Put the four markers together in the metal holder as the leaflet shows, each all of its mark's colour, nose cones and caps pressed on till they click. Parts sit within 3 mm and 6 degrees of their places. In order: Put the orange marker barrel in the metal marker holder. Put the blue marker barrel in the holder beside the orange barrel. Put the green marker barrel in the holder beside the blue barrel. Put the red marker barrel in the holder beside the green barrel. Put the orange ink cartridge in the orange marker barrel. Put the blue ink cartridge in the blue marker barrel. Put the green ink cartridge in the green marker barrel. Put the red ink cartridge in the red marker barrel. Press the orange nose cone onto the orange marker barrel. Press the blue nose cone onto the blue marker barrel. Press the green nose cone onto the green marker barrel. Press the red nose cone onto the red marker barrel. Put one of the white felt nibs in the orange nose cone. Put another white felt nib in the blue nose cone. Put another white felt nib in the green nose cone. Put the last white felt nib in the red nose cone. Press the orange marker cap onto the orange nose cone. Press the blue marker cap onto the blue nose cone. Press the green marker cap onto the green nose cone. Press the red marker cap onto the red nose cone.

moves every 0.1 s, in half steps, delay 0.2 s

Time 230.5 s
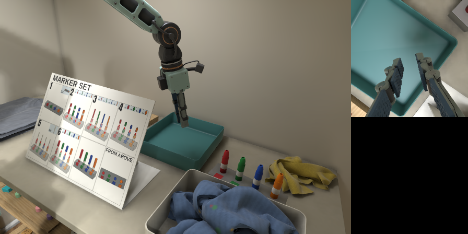C526 R506585425524597509533500406026e419473384

R405516538500514502500
R405516538500514500500e426512518
R403516539498512500500e424516519
R403516539498512500500e427518514
R405518536500514500500e433520511
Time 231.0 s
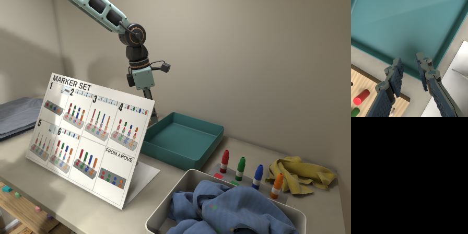C526 R483589435525597506521500402026e404474388

R405520536500514502500e435522509
R415516535500514502500
R428516528500512500500
R448514519
R469512511
